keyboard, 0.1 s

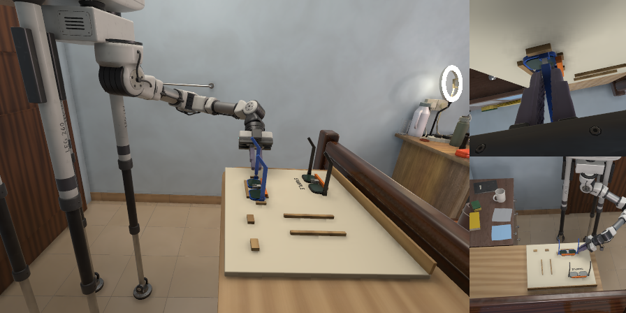R 86 293 701, 3 64 -77, 100 -1 3, 10. Base. Camera 348, 2 35 94, 100 -6 0

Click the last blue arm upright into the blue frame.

> f2 x10
